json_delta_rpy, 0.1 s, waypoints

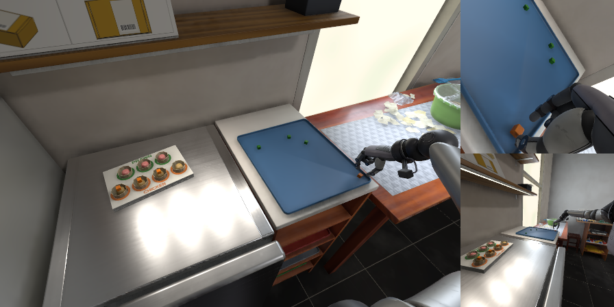R 382 -595 38, 0 0 -100, 98 21 0, 12, tips 13 22 104, 13 57 106, 6 37 62, -8 34 55. Base. Camera 125 -34 563, 66 -27 -71, -38 -92 0

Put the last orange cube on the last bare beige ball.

{"arm": {"position": {"x": -0.4, "y": 0.0, "z": -18.0}, "rotation": {"roll": 0.2, "pitch": -0.2, "yaw": -1.0}, "thumb": {"thumb_x": 0.0, "thumb_y": 0.3, "thumb_z": 0.0}, "index": {"index_x": 0.2, "index_y": 0.3, "index_z": -0.1}, "middle": {"middle_x": 0.0, "middle_y": 0.0, "middle_z": 0.1}, "ring": {"ring_x": 0.0, "ring_y": 0.0, "ring_z": 0.1}}, "base": {"forward": -0.4, "left": -0.3, "turn_left": 0.0}}
